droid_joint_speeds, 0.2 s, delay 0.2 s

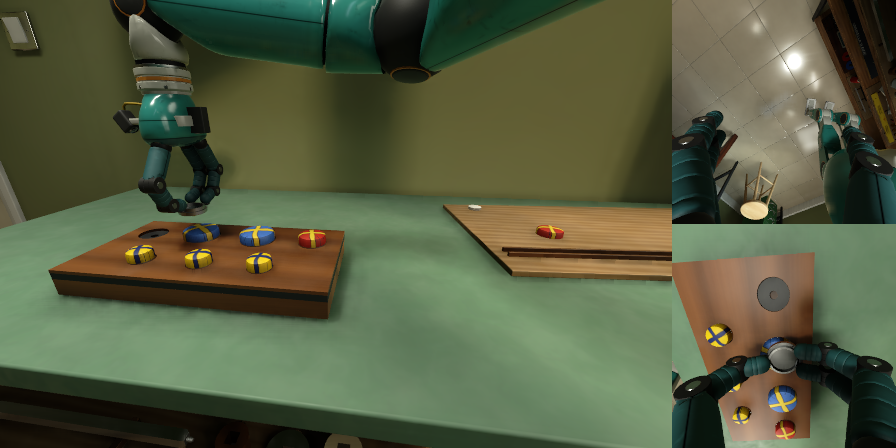R joints 95 45 -57 76 79 -97 98, 593 -143 77, -1 -1 -100, 66 -75 0, 23, tips 0 -22 130, 12 18 131, -12 19 131. L joints -43 96 101 119 -60 116 -48, 272 425 312, -1 1 -100, 12 -99 -1, 126, tips 0 75 145, 12 -74 147, -12 -74 147. Torso joints 409. Base. Head -40 21. Camera 171 -60 196, 71 -60 -36, -64 -77 0

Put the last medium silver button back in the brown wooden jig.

[0.05, -0.14, -0.02, -0.21, -0.03, 0.02, -0.05, 0.93, 0.000, 0.000, 0.000, 0.000, 0.000, 0.000, 0.000, 0.000, 0.000, 0.00, 0.00, 0.00, 0.00, 0.00, 0.00, 0.00, 0.00, 0.000, 0.000, 0.000, 0.000, 0.000, 0.000, 0.000, 0.000, 0.000, -0.001, 0.000, 0.000, 0.00, 0.00, 0.00]
